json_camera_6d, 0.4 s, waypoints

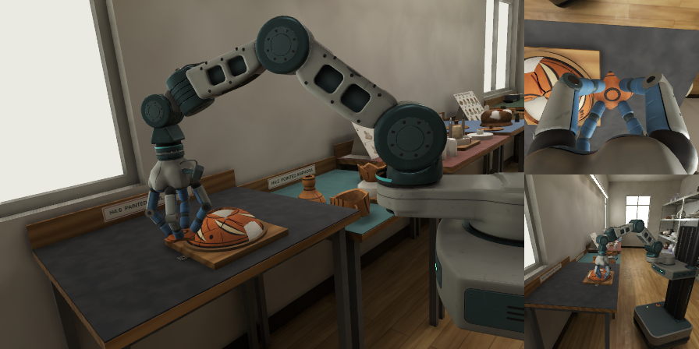R -181 119 802, 10 97 20, -99 10 2, 37, tips 0 -28 156, 30 0 156, 0 29 156, -30 0 156. Base. Camera 371, -11 -97 -22
{"arm": {"position": [-0.181, 0.119, 0.802], "rotation": [0.002, 0.205, -0.979, -0.995, 0.101, 0.020], "gripper": 0.037, "thumb": [0.000, -0.028, 0.156], "index": [0.030, 0.000, 0.156], "middle": [0.000, 0.029, 0.156], "ring": [-0.030, 0.000, 0.156]}, "base": [0.000, 0.000, 0.000]}

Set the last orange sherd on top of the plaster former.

{"arm": {"position": [-0.140, 0.064, 0.875], "rotation": [0.551, 0.113, -0.827, -0.827, 0.200, -0.525], "gripper": 0.023, "thumb": [0.000, -0.017, 0.152], "index": [0.011, 0.000, 0.148], "middle": [0.000, 0.011, 0.148], "ring": [-0.011, 0.000, 0.148]}, "base": [0.000, 0.000, 0.000]}
